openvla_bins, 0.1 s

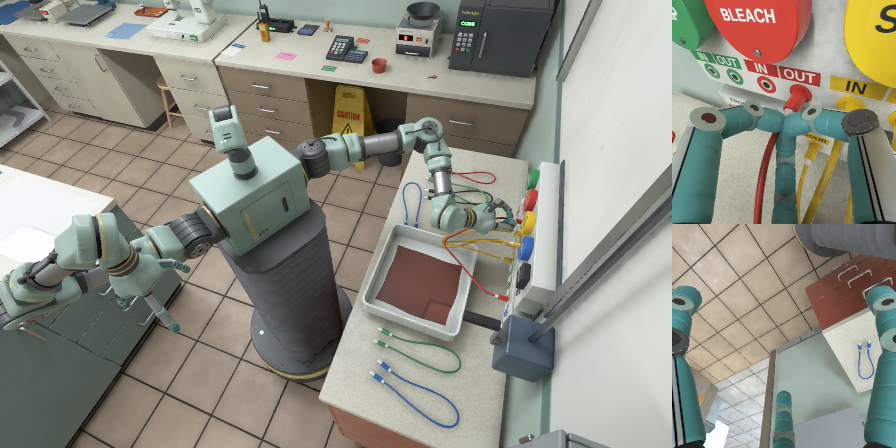R -385 165 785, 8 60 79, 99 -13 -1, 142, tips 0 -82 147, 71 41 147, -71 41 147. L 551 -13 1115, 96 2 28, 23 50 -83, 0, tips 0 6 132, 8 -3 133, -8 -3 133. Base. Camera 1132, -8 -60 -79

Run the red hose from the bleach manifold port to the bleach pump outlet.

128 128 128 128 128 128 255 128 128 128 128 128 128 128 128 128 128 128 128 128 128 128 0 128 131 129 132 127 130 124 126 130 128 128 128
